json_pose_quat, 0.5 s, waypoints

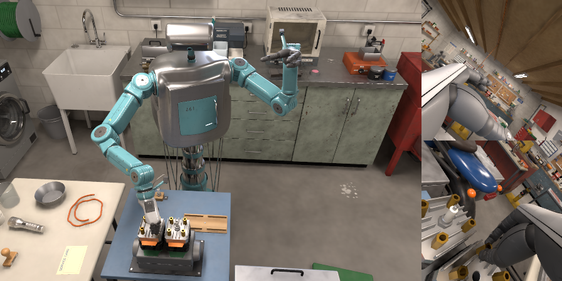R 607 -343 986, 0 0 -100, 100 -8 0, 2, tips 15 34 125, 16 58 125, 6 45 69. L 512 151 1552, 27 -96 5, -92 -28 -27, 96, tips 15 12 123, 21 -106 124, 4 -106 125. Base. Camera 1383 -418 2015, -73 28 -62, 36 93 0
{"right": {"position": [0.607, -0.343, 0.986], "rotation": [0.001, -0.734, -0.680, 0.002], "gripper": 0.002, "thumb": [0.015, 0.034, 0.125], "index": [0.016, 0.058, 0.125], "middle": [0.006, 0.045, 0.069]}, "left": {"position": [0.512, 0.151, 1.552], "rotation": [0.356, 0.488, -0.485, 0.632], "gripper": 0.096, "thumb": [0.015, 0.012, 0.123], "index": [0.021, -0.106, 0.124], "middle": [0.004, -0.106, 0.125]}, "base": [0.000, 0.000, 0.000]}

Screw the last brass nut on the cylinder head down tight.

{"right": {"position": [0.607, -0.342, 0.985], "gripper": 0.006, "thumb": [0.007, 0.033, 0.124], "index": [0.024, 0.060, 0.125]}, "left": {"position": [0.512, 0.152, 1.552]}}
